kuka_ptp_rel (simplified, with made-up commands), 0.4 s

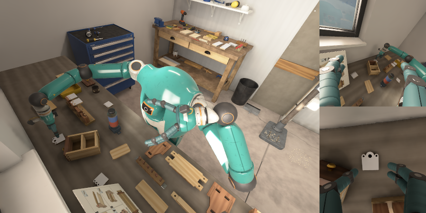R joints 78 64 -58 72 -96 87 -62, 579 -356 918, 6 0 -100, -5 -100 -1, 67, tips 0 -42 145, 12 42 146, -12 42 147. L joints 49 70 30 137 -78 76 -47, 352 185 1293, 61 -74 -29, -66 -68 33, 126, tips 0 75 145, 12 -74 147, -12 -74 147. Torso joints 466. Base. Camera 593 401 1673, -57 -44 -69, -67 73 9

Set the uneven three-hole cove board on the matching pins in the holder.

R: PTP_REL {A1 0.16, A2 -5.31, A3 -1.57, A4 -8.49, A5 0.44, A6 0.64, A7 -3.70}
R: GRIP(67.5)
L: PTP_REL {A1 -0.11, A2 -0.07, A3 0.09, A4 -0.04, A5 0.02, A6 0.05, A7 -0.10}
